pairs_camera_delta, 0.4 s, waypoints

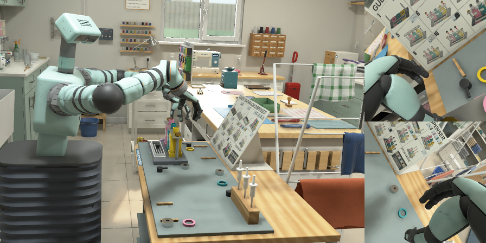R 22 -11 1546, -4 97 24, 86 -8 50, 45, tips 13 10 104, 20 68 105, 5 68 105. L -13 -18 2080, -5 97 24, -93 4 -36, 62, tips 6 -3 104, 20 -78 105, 5 -78 105. Base. Camera 631, 5 -97 -24

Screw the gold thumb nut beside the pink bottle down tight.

R: position x=+0 y=+1 z=-2 rotation rx=+0.1 ry=+0.0 rz=+0.0 grip=-1 thumb thumb_x=+0 thumb_y=+0 thumb_z=+0 index index_x=+0 index_y=+0 index_z=+0 middle middle_x=+0 middle_y=+0 middle_z=+0 | L: position x=-11 y=+3 z=-14 rotation rx=+0.3 ry=-8.9 rz=-2.3 grip=+3 thumb thumb_x=+13 thumb_y=+3 thumb_z=+0 index index_x=+0 index_y=+0 index_z=+0 middle middle_x=+0 middle_y=+0 middle_z=+1 | base forward=+0 left=+0 turn_left=+0.0
